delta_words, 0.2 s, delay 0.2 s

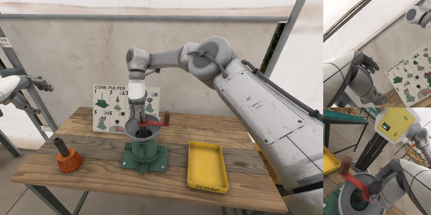R -82 384 481, -1 100 -1, 1 -1 -100, 32, tips 14 24 134, 25 72 136, 6 73 136, -11 64 131. L -418 275 430, 6 83 55, -9 56 -83, 69, tips 12 -8 134, 25 -94 136, 6 -94 135, -11 -95 131. Base. Head -9 36. Camera 1537, 0 58 81, 100 0 0

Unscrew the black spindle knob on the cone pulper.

R left 1 down 1 away 1 tipaway 1 ccw 49 close 15t502532489i498477492m500486495r500500500 L right 1t500500500i500500500m500501500r500500500 B500500500
